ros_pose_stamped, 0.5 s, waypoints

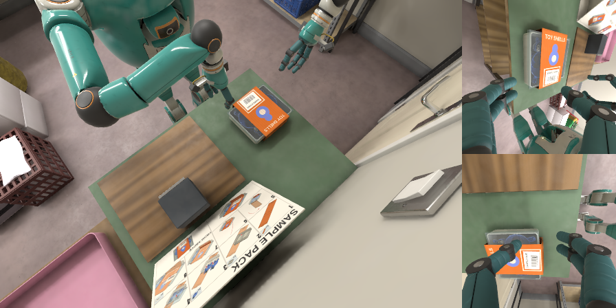R 461 -21 144, 7 1 -100, -100 -2 -7, 56, tips 0 -37 146, 12 36 147, -12 36 147. L 522 235 145, 2 -64 -77, 1 -77 64, 70, tips 0 44 145, 12 -43 146, -12 -43 147. Base. Camera 800 -234 759, -26 18 -95, 65 76 -4
right_pose: {position: {x: 0.4611, y: -0.0212, z: 0.1441}, orientation: {x: -0.715, y: 0.698, z: -0.023, w: 0.027}}
right_gripper: {position: 0.0556}
right_thumb: {thumb_x: 0.0000, thumb_y: -0.0368, thumb_z: 0.1455}
right_index: {index_x: 0.0115, index_y: 0.0357, index_z: 0.1467}
right_middle: {middle_x: -0.0115, middle_y: 0.0361, middle_z: 0.1466}
left_pose: {position: {x: 0.5216, y: 0.2350, z: 0.1447}, orientation: {x: 0.940, y: 0.007, z: 0.006, w: 0.342}}
left_gripper: {position: 0.0704}
left_thumb: {thumb_x: 0.0000, thumb_y: 0.0444, thumb_z: 0.1451}
left_index: {index_x: 0.0115, index_y: -0.0432, index_z: 0.1463}
left_middle: {middle_x: -0.0115, middle_y: -0.0430, middle_z: 0.1466}
base: {forward: 0.0000, left: 0.0000, turn_left: 0.000}

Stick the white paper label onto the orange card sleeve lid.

finished: true
